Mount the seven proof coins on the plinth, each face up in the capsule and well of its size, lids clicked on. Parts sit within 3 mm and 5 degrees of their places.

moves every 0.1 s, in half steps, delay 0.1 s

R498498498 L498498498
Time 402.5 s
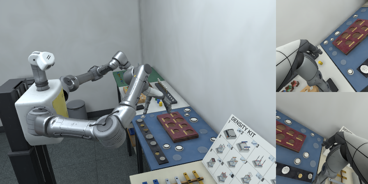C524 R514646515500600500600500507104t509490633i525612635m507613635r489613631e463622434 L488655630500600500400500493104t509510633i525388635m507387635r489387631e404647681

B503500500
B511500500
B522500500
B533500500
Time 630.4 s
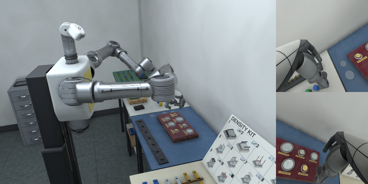C524 R545666554500600501600500500030t514519622i516583623m507547580r489543571e517596470 L533671635501600500404501472020t515475623i517424624m507453580r489456571e442600687

R513456392 L499602463502484498500
R513458392500502502500 L498596469502486498500e538580473
R511460392 L499584473500488498500
R511462390498504500500 L498562481
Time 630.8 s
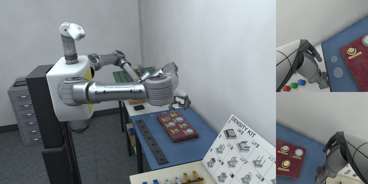C524 R548657532500600501600500499030t514519622i516583623m507547580r489543571e513589449 L533692628502600501408502461020t515475623i517424624m507453580r489456571e450618683

R511464390 L496540487500496500500
R511464392 L497520493
R511466392500502500500 L499510496
R511468390
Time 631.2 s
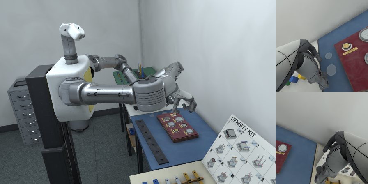C524 R550650510500600500600500498030t514519622i516583623m507547580r489543571e503584429 L533700626502600501409502459020t515475623i517424624m507453580r489456571e452625680

R513468392 L498500498
R512472396500502500500
R510474408 L498498500
R506480430
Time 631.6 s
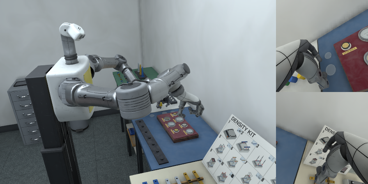C524 R553644488500600500600500496030t514519622i516583623m507547580r489543571e489580413 L533701625502600501409502459020t515475623i517424624m507453580r489456571e452626680

R503486456
R502494480
hold
hold
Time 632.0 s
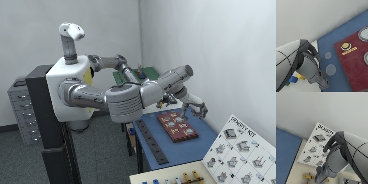C524 R554641480500600500600500496030t514519622i516583623m507547580r489543571e483579407 L533701625502600501409502459020t515475623i517424624m507453580r489456571e452626680

hold
R496498499
hold
hold
L500498500
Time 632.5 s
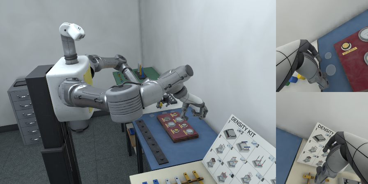C524 R554642480500600500600500496030t514519622i516583623m507547580r489543571e483579407 L533701625502600501409502459020t515475623i517424624m507453580r489456571e452626680

hold
hold
R496498499
hold
L498508500
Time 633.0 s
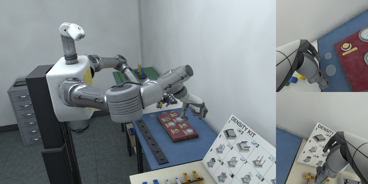C524 R554642480500600500600500496030t514519622i516583623m507547580r489543571e483579407 L534700626502600501409502459020t515475623i517424624m507453580r489456571e452626680

L503528496
L505542495
L505544497
L500536498e506522489
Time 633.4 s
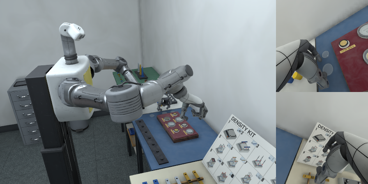C524 R554642480500600500600500496030t514519622i516583623m507547580r489543571e482579407 L535707625502600501409502459020t515475623i517424624m507453580r489456571e453630678

L498526500e506514491
L498514500e505510493
L498508500e503508495
L500504500e505506495
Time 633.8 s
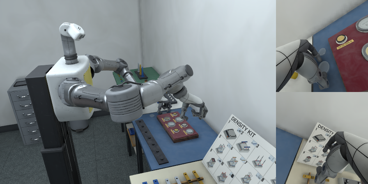C524 R554642480500600500600500496030t514519622i516583623m507547580r489543571e483579407 L535712625502600501409502459020t515475623i517424624m507453580r489456571e453633677

hold
hold
hold
Lt500497500i500503500
Lt501494500i501506500
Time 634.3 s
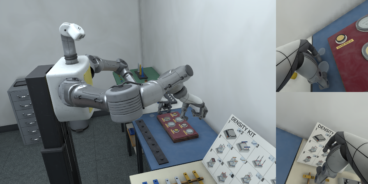C524 R554642480500600500600500496030t514519622i516583623m507547580r489543571e483579407 L535712625502600501409502459020t515475623i517424624m507453580r489456571e454633677

hold
Lt500498499i500502499
Lt501495498i501505497m500500499r500500498
Li501506497m500500496r500500497
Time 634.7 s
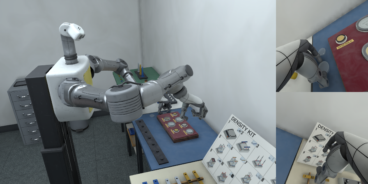C524 R554641480500600500600500496030t514519622i516583623m507547580r489543571e483579407 L535712625502600501409502459017t516473623i517426624m507453580r489456571e454633677

Lt501493498i501507498r500500497
Lt501492498i501508498m500500497r500500497
Lt501494499i501505499m500500497r500500497
Lt501495499m500500497r500500497
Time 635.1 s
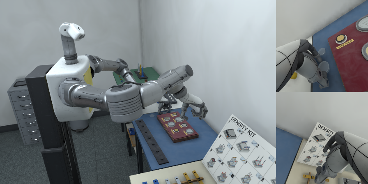C524 R554642480500600500600500496030t514519622i516583623m507547580r489543571e483579407 L535712625502600501409502459017t516473622i517426624m507453576r489456567e454633677

Lm500500497r500499497
hold
L498498500
hold
L498496500
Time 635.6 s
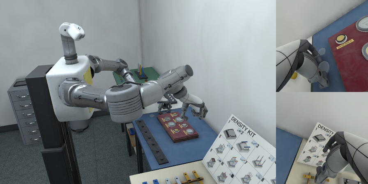C524 R554642480500600500600500496030t514519622i516583623m507547580r489543571e483579407 L535712625502600501409502459017t516473623i518426624m507453572r489455564e454633677

L498494500
L498492500
L498492500
L498490500
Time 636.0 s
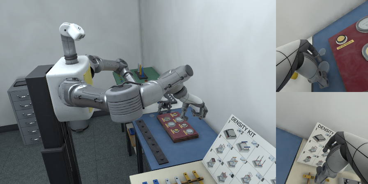C524 R554642480500600500600500496030t514519622i516583623m507547580r489543571e483579407 L535711625502600501409502459017t516473623i518426624m507453572r489455564e453633677

L498486500
L498480500
L498474498
L500464492
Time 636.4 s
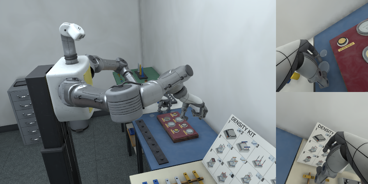C524 R554642480500600500600500496030t514519622i516583623m507547580r489543571e483579407 L535708625502600501409502459017t516473623i518426624m507453572r489455564e453632678

L503456482
L516450462500504500500e533484488
L527452438500508500500e550494473
L537464418500510500500e565504458
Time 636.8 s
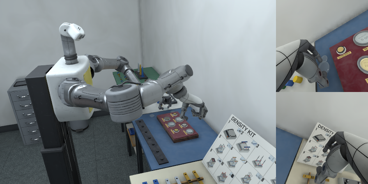C524 R554641480500600500600500496030t514519622i516583623m507547580r489543571e483579407 L537700619502600501408502460017t516473623i518426624m507453572r489455564e456628677

L541476404500510500500e572516445
L544488399500512500500e574522437
L544496399498512498500e568526432
L544502399498512498500e565526427
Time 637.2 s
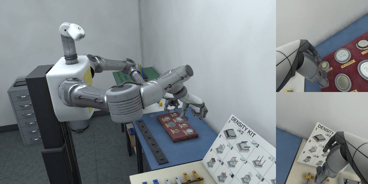C524 R554642480500600500600500496030t514519622i516583623m507547580r489543571e483579407 L546696600502600500405502468017t516473623i518426624m507453572r489455564e470631667

L542506400498512500500e562522425
L541506408498510500500t501494499i500506498m500500499e556520425
L536508420498508498500t501493499m500499498r500499499e546516434
L526506442498506498500t501492498i501507497m500499497r500499498
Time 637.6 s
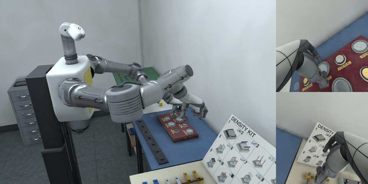C524 R554642480500600500600500496030t514519622i516583623m507547580r489543571e482579407 L556697580502600499403502475017t516473623i517426624m507453572r489455564e482635652

L516504462500506498500t501491497i501508497
L506500481i501509497m500500498r499499498
L502500488t501493498i501507498
L501498496498500500500t501495499i501505499
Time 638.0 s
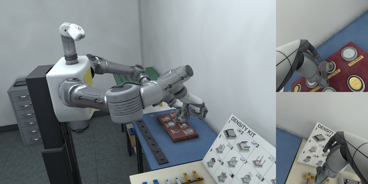C524 R554642480500600500600500496030t514519622i516583623m507547580r489543571e482579407 L559698573503600500402502478017t516472622i517426624m507452569r489454561e487637645

Lm500500502r500501501
Li501505498r501501502
Lm500500503r501501503
hold
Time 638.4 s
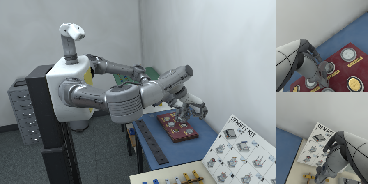C524 R554642480500600500600500496030t514519622i516583623m507547580r489543571e482579407 L559698572503600499402502478017t516472623i518426624m507452570r489455562e488637644

hold
hold
L498500502
L497500504
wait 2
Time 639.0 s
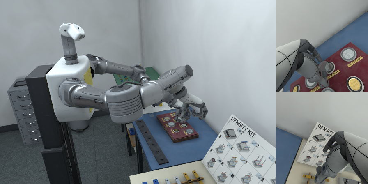C524 R554642480500600500600500496030t514519622i516583623m507547580r489543571e482579407 L559699572503600499402502478017t516472623i518426624m507452572r489455564e488637644

hold
L502500498501500504500
L507502495500500510500
L512502492499500514500
L512504492499500514500
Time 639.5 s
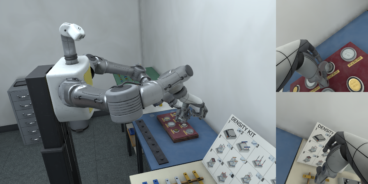C524 R554642480500600500600500496030t514519622i516583623m507547580r489543571e482579407 L560699572499600499402499478017t516472623i518426624m507452572r489455564e489636643

L507506495500500510500
L502508498500500508500
L500508500
L498508500
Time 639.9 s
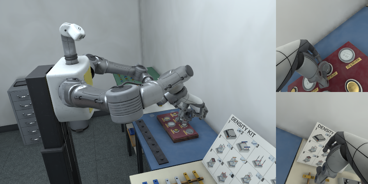C524 R554642480500600500600500496030t514519622i516583623m507547580r489543571e482579407 L562701571491600499403491478017t516472623i518426624m507452572r489455564e491636640

L498506502
L498504502
L496502501
L494500501
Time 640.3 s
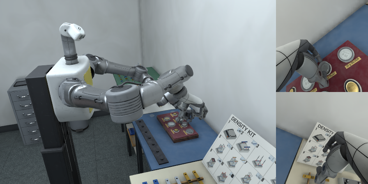C524 R554642480500600500600500496030t514519622i516583623m507547580r489543571e482579407 L562702570490600499403490478017t516472623i518426624m507452572r489455564e491636639

L492500500501500496500
L492502500502500490500
L492504500503500484500
L494506501503500482500i500506498
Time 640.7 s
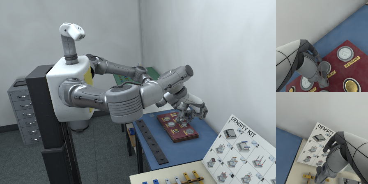C524 R554642480500600500600500496030t514519622i516583623m507547580r489543571e482579407 L561703570493600500403493478017t516472623i517425624m507452572r489455564e490637639

L496504501503502486500t501495499i501507498m500500499r500500499
L498504502
L500502502500500498500t501496499i501506499
hold
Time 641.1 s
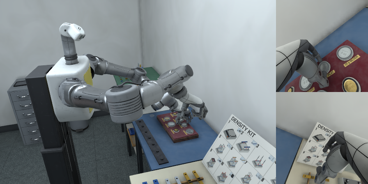C524 R554642480500600500600500496030t514519622i516583623m507547580r489543571e482579407 L561704570502600502402503479017t516472623i517426624m507452571r489455563e489640640

Lt501495498
L498500502t502494498i501506498
Lt502492498i501507497m500500499r500499499e502496498
L498506502i501508497m500500498r499499498
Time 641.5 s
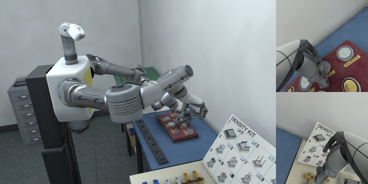C524 R554642480500600500600500496030t514519622i516583623m507547580r489543571e482579407 L561704570502600502402503479017t516473622i517426624m507452571r489455563e489640640

L498510502t501491498i501509497
L498516502m500499498
L498522502r500500499
L498526502
